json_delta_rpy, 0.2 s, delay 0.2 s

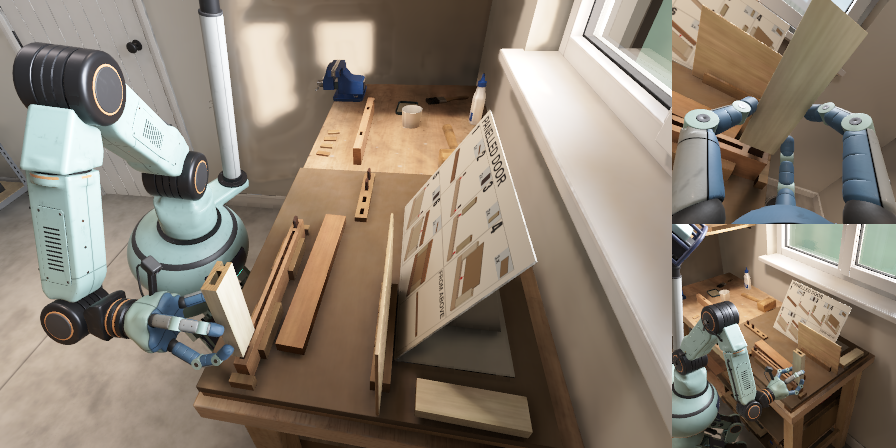R 387 -242 165, 91 41 3, 41 -91 0, 54, tips 0 -41 147, 25 20 145, -25 20 145. Base. Camera 719 -399 628, -45 61 -65, 83 56 -5

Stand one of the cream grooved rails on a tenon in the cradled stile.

{"arm": {"position": {"x": -0.2, "y": 0.1, "z": -0.6}, "grip": 0.27}}
